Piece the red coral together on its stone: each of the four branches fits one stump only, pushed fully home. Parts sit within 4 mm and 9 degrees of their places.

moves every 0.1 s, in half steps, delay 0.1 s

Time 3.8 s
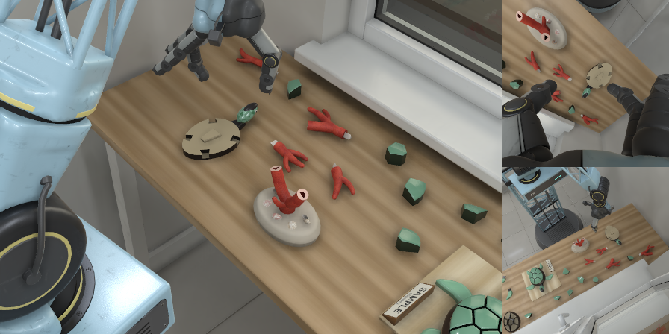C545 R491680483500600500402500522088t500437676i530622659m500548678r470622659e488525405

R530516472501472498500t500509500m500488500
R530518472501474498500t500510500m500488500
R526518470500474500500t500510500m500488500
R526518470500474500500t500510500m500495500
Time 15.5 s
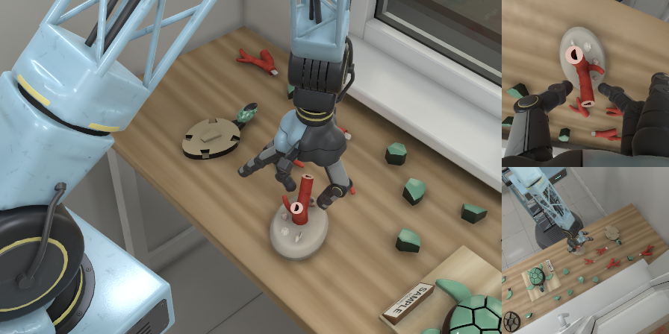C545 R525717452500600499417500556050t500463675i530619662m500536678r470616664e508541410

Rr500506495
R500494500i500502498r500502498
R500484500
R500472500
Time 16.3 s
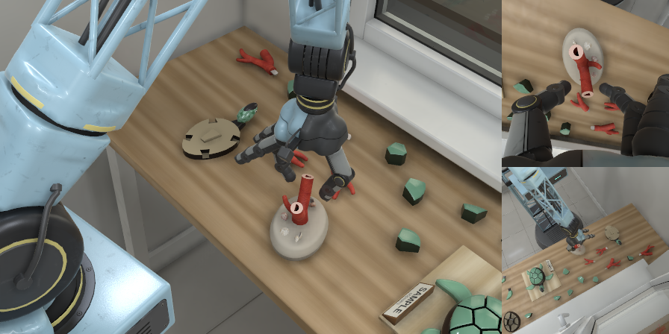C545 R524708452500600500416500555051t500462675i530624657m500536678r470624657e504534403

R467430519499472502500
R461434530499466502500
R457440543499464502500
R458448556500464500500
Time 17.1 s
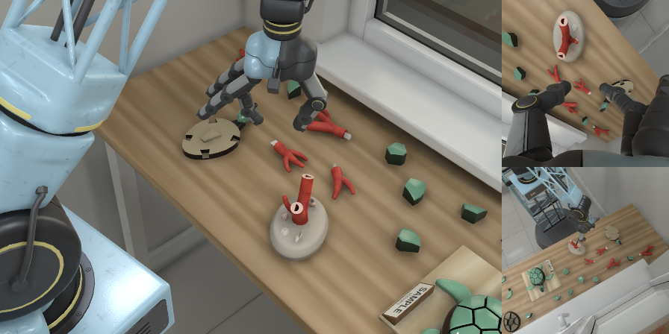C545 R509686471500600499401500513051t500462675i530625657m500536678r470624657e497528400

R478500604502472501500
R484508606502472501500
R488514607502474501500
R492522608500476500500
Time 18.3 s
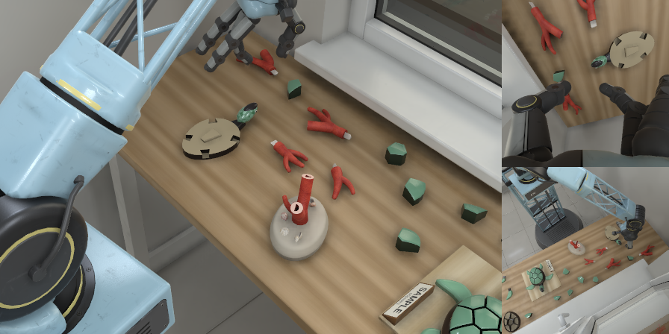C545 R506700535499600498408498462051t500462675i530625657m500536678r470624657e506570441

R512552598503478499500
R511554591503480499500
R512554583503484499500
R512550569503488499500
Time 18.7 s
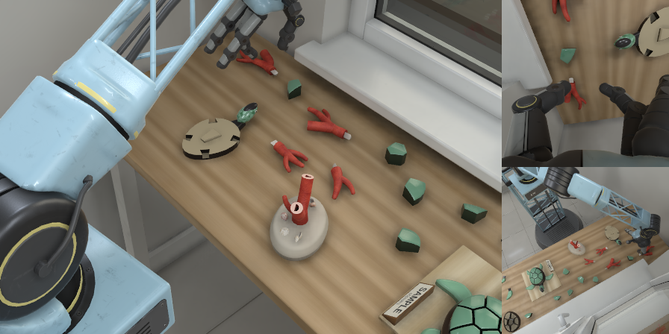C545 R508711555499600498414498449051t500462675i530625657m500536678r470624657e503592454

R510546555503492499500
R508538542503494499500
R506532527
R503524518
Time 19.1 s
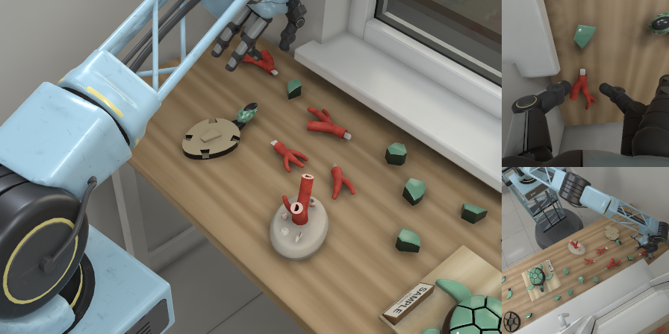C545 R509720565498600498417498444051t500462675i530624657m500536678r470624657e499607461

R503520509503500499500
R501514504
hold
hold
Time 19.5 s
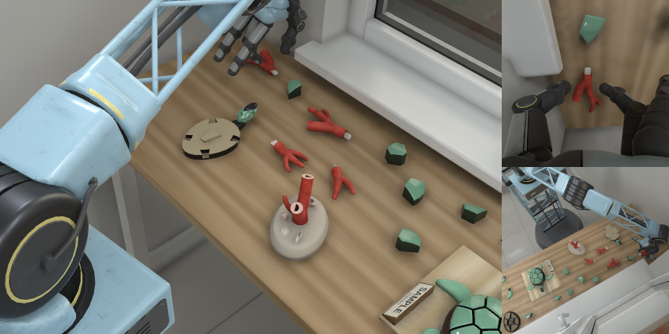C545 R510724567499600499417498444051t500462675i530624657m500536678r470624657e498610462

hold
hold
R501502498t500503500m500497500
R499506497t500504500m500496500
R498510499
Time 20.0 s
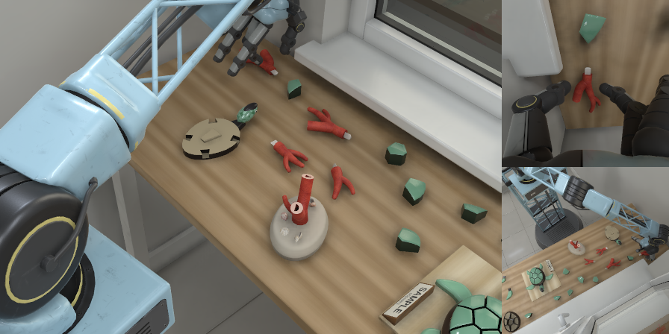C545 R510724567499600499417499444049t500463675i530625657m500535678r470624657e498609462

R496510499t500504500m500496500
R496510499t500504501m500496501
R497510497501500498500t500501500m500500501
R497510497t500507499i500498502m500489498r500498502
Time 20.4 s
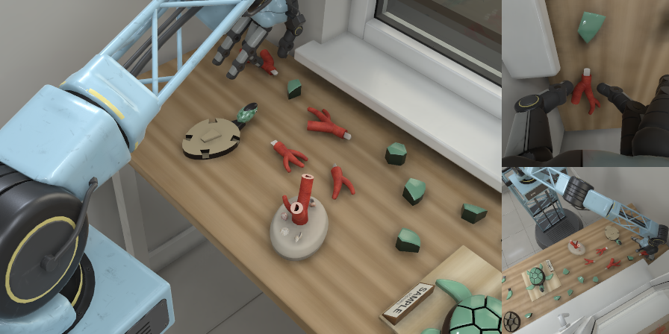C545 R509726567499600499417499444040t500467676i530625657m500531678r470624657e498610462

R494510498t500501500i500500499m500499500r500501500
R496510499t500505499i500499501m500492498r500499501
R498510499t500500501i500501499m500503501r500501499
R500510500
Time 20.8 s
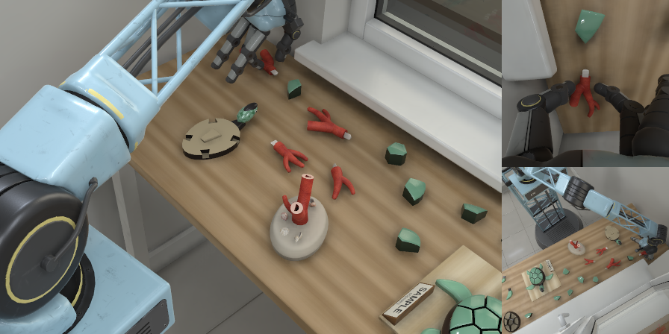C545 R509728566500600499417500444032t500470675i530624657m500525677r470623658e498611462

R500510500r500504497
R500510500t500499500
R500508500r500502498
R501508498
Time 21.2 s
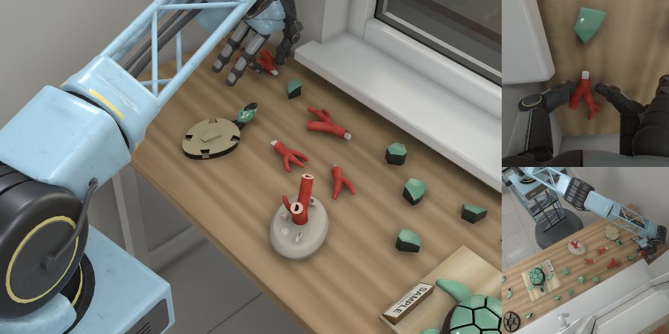C545 R509730567500600499417500444035t500470676i530624657m500528678r470625657e497612462

R501508498
R500508500
R500508500
R500510500
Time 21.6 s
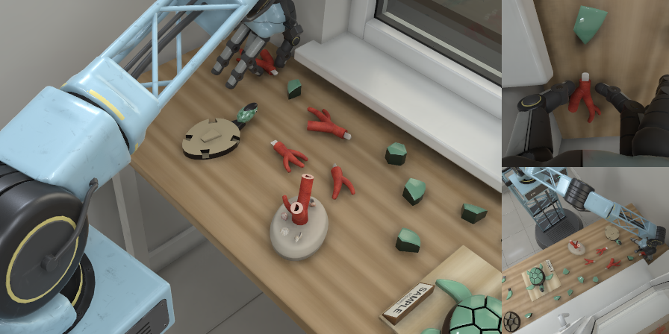C545 R508732566500600499417500444036t500469676i530624657m500528678r470625657e497614463

R500500500
hold
hold
hold
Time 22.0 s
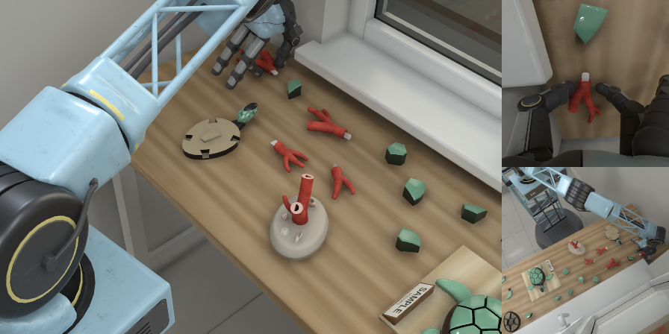C545 R508732567500600499417500444036t500469676i530624657m500528678r470625657e497614463

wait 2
R501502498
R501504498t500504500m500496500
Rm500495500
hold
R500504500t500505500m500495500
Rm500495500
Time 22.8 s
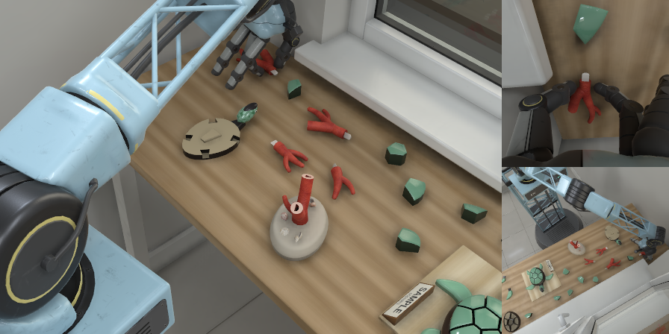C545 R509732566500600500417500444029t500472676i530624657m500525678r470625657e497613463

Rt500505500
Rt500505500m500495500
Rt500501500m500499500
Rt500511496i500497503m500483493r500496503
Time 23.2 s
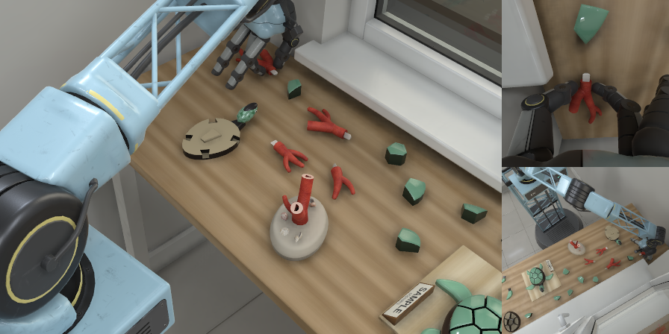C545 R509732567500600500417500444022t500475676i530624657m500521678r470625657e497613463

Rt500521491i500493506m500467484r500493506
Rt500529486m500458476r500493506
Ri500492506m500462478r500492506
Rt500529487i500492506m500461478r500492506
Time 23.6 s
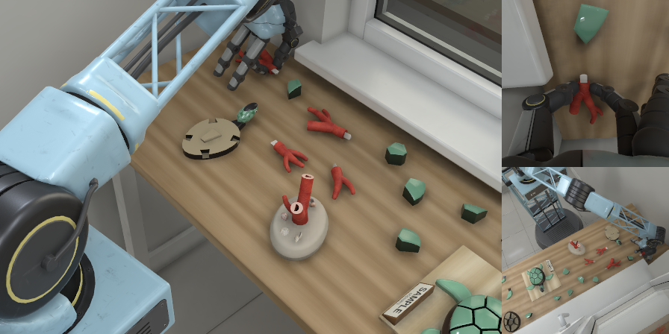C545 R509732567500600500417500444014t500478675i530618662m500515676r470618662e497614463

Rt500529487i500492506r500492506
R498500499i500492505r500492505
R498490499i500492505r500492505
R499476497t500528487i500492505m500461477r500492505
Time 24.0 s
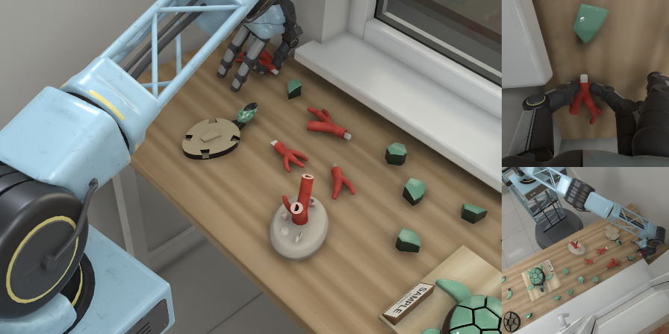C545 R508732566500600499417500444014t500479674i530609669m500516676r470609669e497613463

R500464492501504498500i500492505m500460477r500492505
R499460483499510497500i500493504r500492504
R497462470499518496500
R494464458500524494500
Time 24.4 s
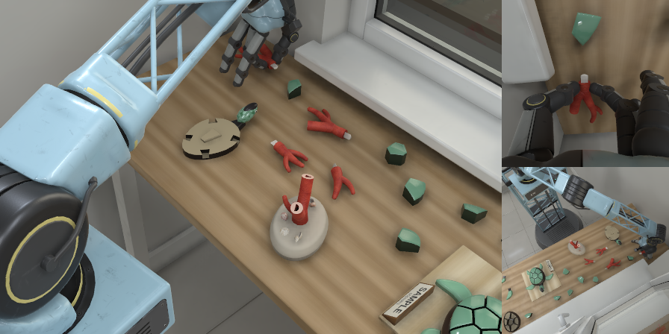C545 R508726564501600499415501447014t500479674i530600674m500516677r470599675e498604460

R493468448499532489500i500498501r500497501
R492472443500536487500
R493474441500536487500
R494472437500534485500
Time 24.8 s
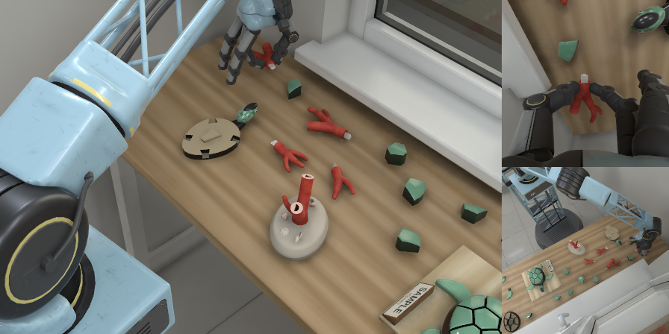C545 R507720554509600499406508468014t500479674i530598675m500516677r470596676e496587456

R495470436501534484500
R493470435502534482500
R498468432502534482500
R498466432504532480500
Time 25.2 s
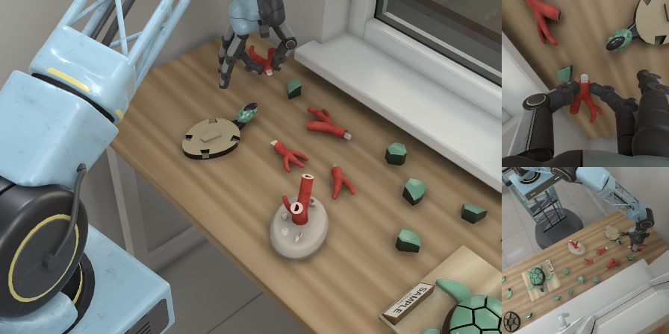C545 R506714541520598497402520491014t500479674i530598675m500516677r470595676e487570453

R499466430504530480500
R497468430505530478500
R499470430505530478500
R499470430505530476500
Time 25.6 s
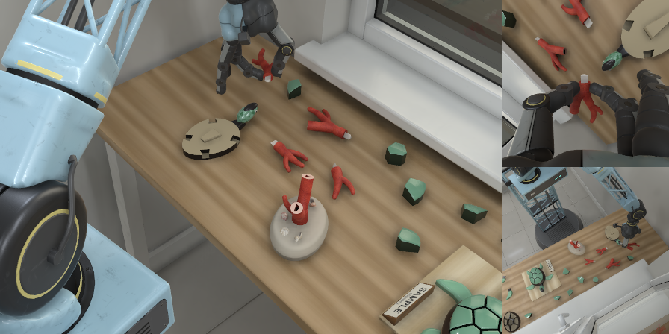C545 R507708526533594495407534513014t500479674i530598675m500516677r470595676e474557450

R500468431506528475500
R501470429508528475500
R500472431510528476500e433464488
R500474431510526474500e432470489
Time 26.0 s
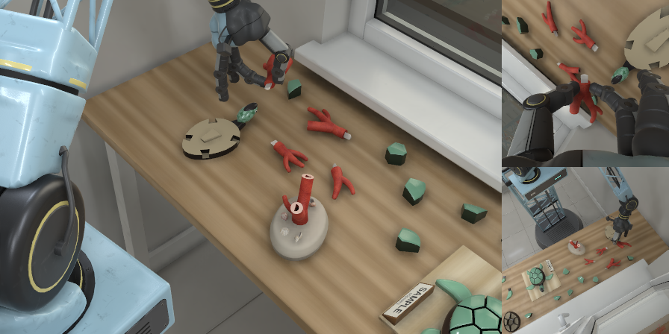C545 R507701512547588492418547534014t500479674i530598675m500516677r470595676e460548447

R502474432510526474500e429476493
R502474432511524472500e426482494
R502476432511524472500e428488496
R504480434513524473500
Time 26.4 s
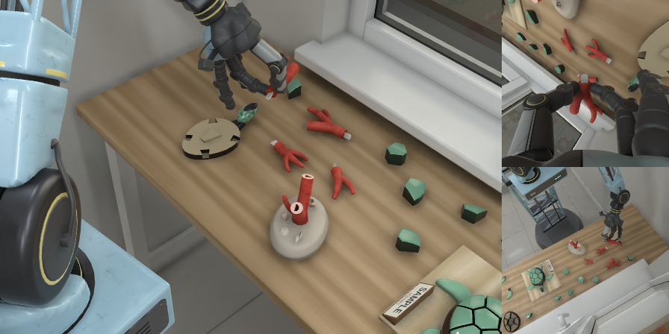C545 R508696498561579490435556551014t500479674i530598675m500516677r470595676e446543445

R503480436513522473500
R503484436515522471500
R503484436515522471500
R503486436517520472500
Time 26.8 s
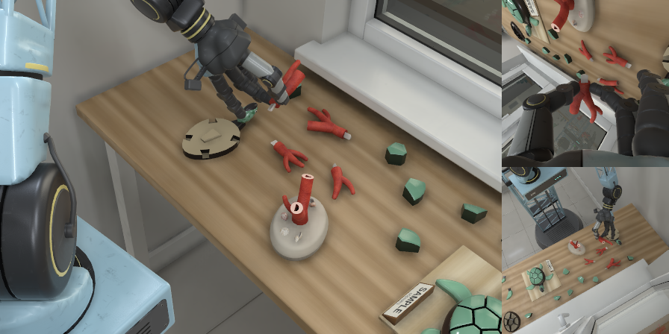C545 R509692485573567488456560566014t500479674i530598675m500516677r470595676e432543445

R504488439517520472500
R504490440517520472500
R505492443519518472500
R505494445520516470500
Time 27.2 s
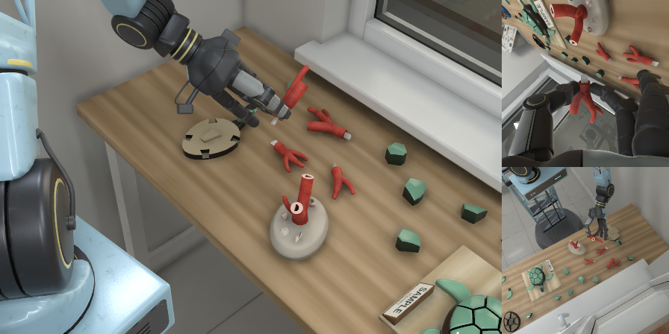C545 R511689473583554485477558578014t500479674i530598675m500516677r470595676e421546447

R505496445522516471500
R503498449521516473500
R505500449523516474500
R505500451523514474500
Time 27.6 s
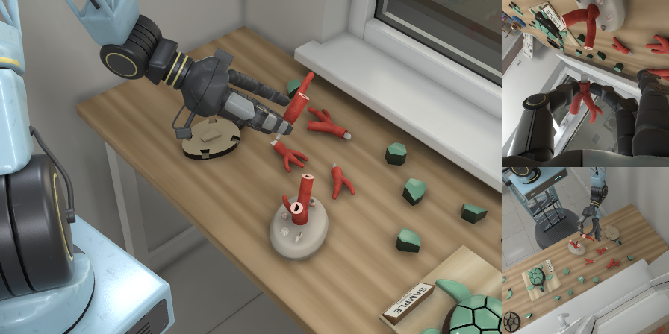C545 R512688462590540483496547588014t500479674i530598675m500516677r470595676e410554451

R504500453525512474500
R505502456525512474500
R505504458525512474500
R504506459524512476500
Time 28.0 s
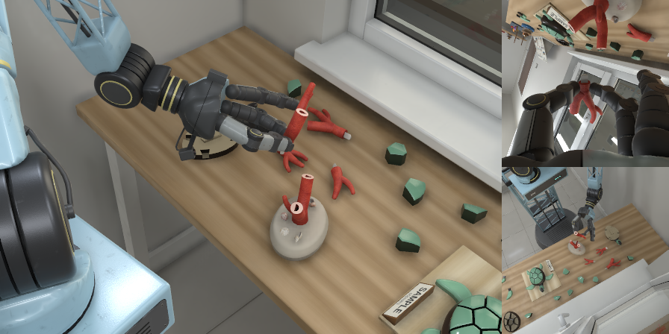C545 R513688452594527480511530595014t500479674i530598675m500516677r470595676e400565455

R503508463526510477500
R505508464528510477500
R504510468527508479500
R503510470527508479500
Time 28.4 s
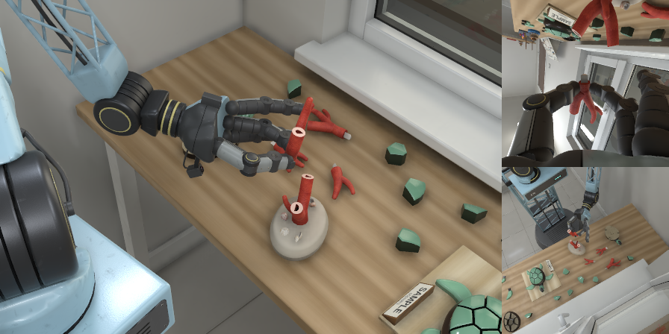C545 R514689445596515478521509597014t500479674i530598675m500516677r470595676e393577458

R503512471527508479500
R503514476529508482500e483556514
R503516478529506482500e483552514
R503516478528504484500
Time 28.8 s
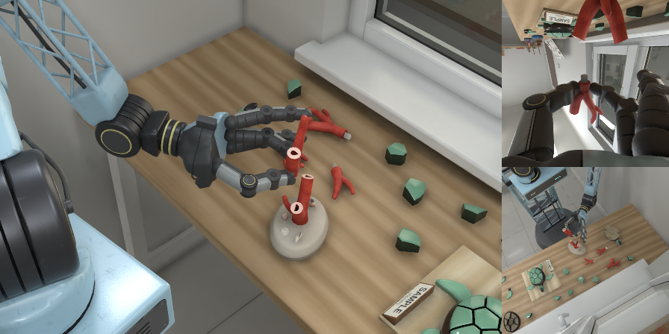C545 R514691440597506475526486596014t500479674i530598675m500516677r470595676e388588461

R502520480526504483500
R502524480526504485500
R503526482522504490500
R503524484517502493500
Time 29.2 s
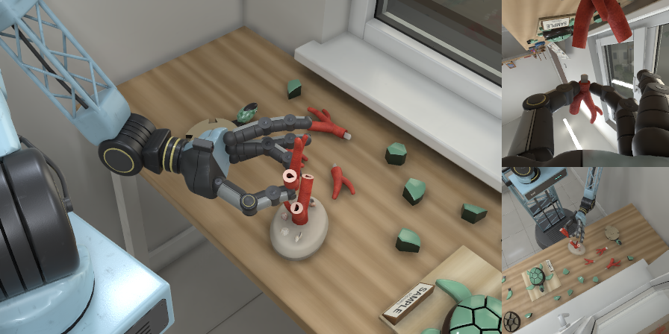C545 R515695436596500473525466590014t500479674i530598675m500516677r470595676e384600463

R504524489510502495500
R502526492507500498500
R503524499
R502518501
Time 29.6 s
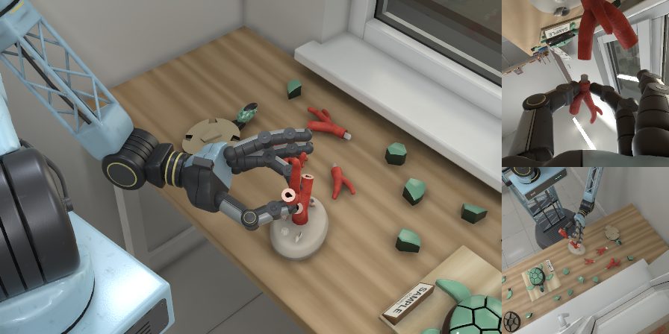C545 R515700434596499473525458587014t500479674i530598675m500516677r470595676e383607464

R502510501
hold
hold
hold
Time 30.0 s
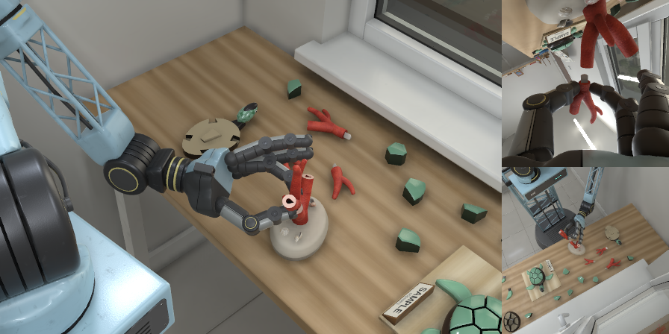C545 R516702434596499473525458587014t500479674i530598675m500516677r470595676e383608464

R501502503503500497500
R501506504506500495500
R503510505508500494500
R503512505508500496500
R501510504
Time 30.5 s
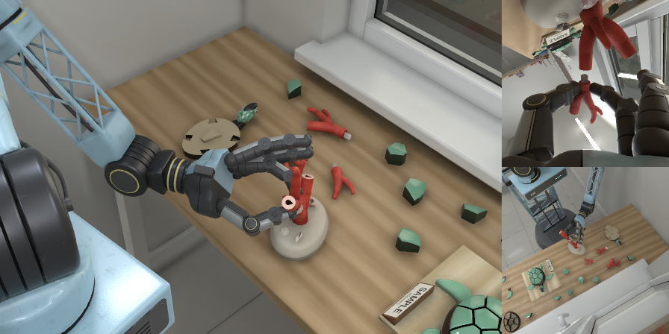C545 R516704435596498473523454586014t500479674i530598675m500516677r470595676e383611465

R501506503
hold
hold
R500500500
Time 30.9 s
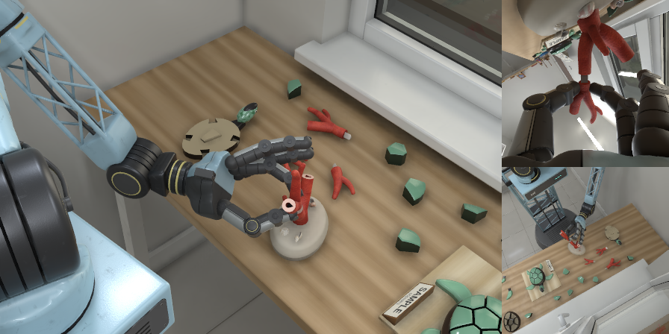C545 R516705435596497473523453585014t500479674i530598675m500516677r470595676e383612465

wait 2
R500500500
R500500500501500498500
R499502502
R501502503
R501504503
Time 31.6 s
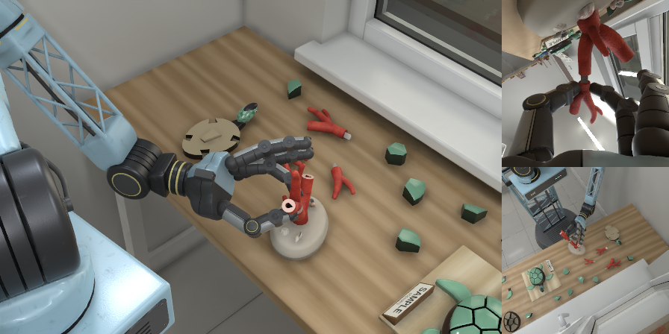C545 R516705435596497473523452585014t500479674i530598675m500516677r470595676e383613465

R501504503
R501504503
R501504503
R501506503
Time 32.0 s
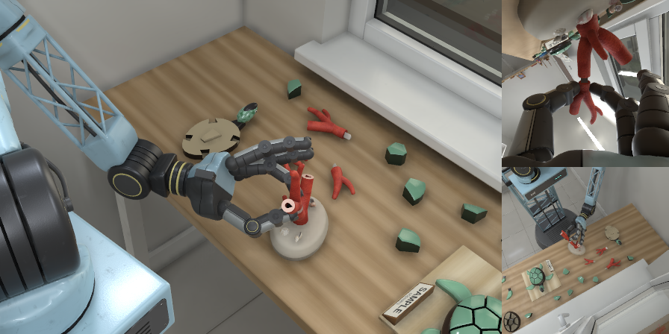C545 R516706436596497473523452585014t500479674i530598675m500516677r470595676e383614465

R501508503
R501510503
R501510503
R501508503
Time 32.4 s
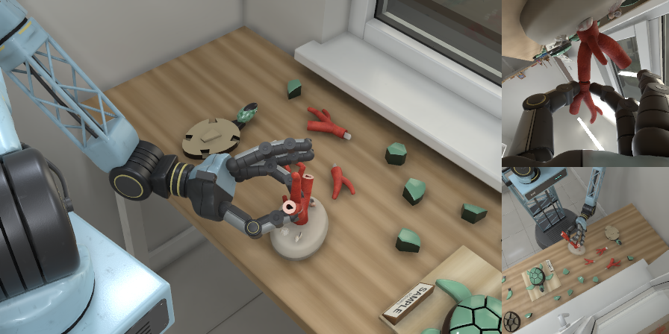C545 R517708437596497473523452585014t500479674i530598675m500516677r470595676e384616466

R501506503
R499504502
R499502502
hold
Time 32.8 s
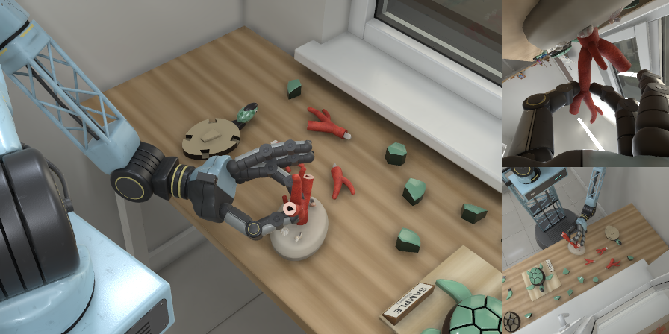C545 R517709437596497472523452585014t500479674i530598675m500516677r470595676e384616466

hold
hold
hold
R500500500
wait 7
Rt500520492i500499500m500470485
Rt500506498i500499500m500491497
Rt500499500i500501500m500500501
Ri500501500m500501500
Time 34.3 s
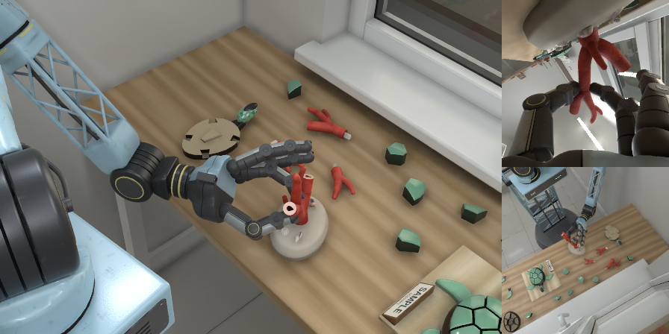C545 R517709437596497473523452585016t500478675i530597676m500517677r470595676e384616466

hold
Rt500499500m500500499
Rt500497500m500502499
Rt500492500i500510494m500509500r500511494
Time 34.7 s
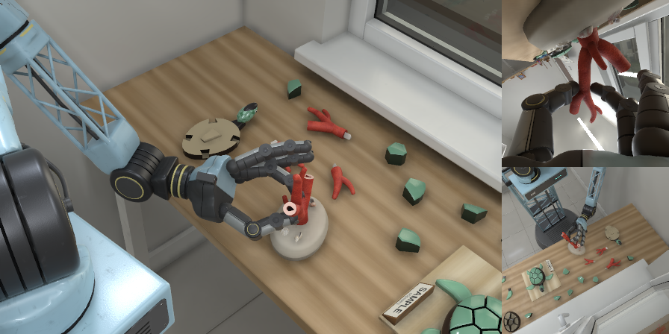C545 R517709437596497473523452585019t500476675i530598675m500519677r470595676e384616466

Rt500490500i500518489m500510500r500519489
Rt500492501i500519487m500508501r500520488
Rt500497501i500516488r500518488
Rt500501501i500509492r500511492
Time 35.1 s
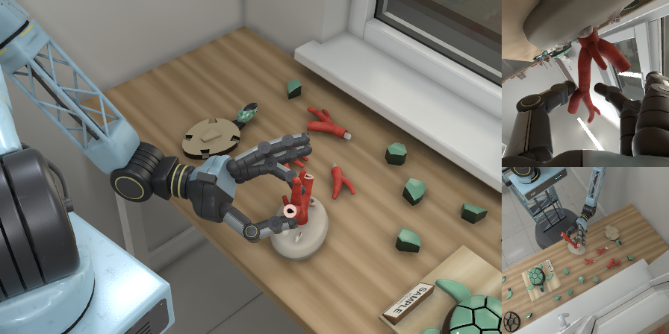C545 R517709437596497473523452585037t500468675i530615665m500528677r470613666e384616466

R498500499i500510491r500508493
R491502503i500509492r500505496
R479502508i500509492
R467502513i500505496
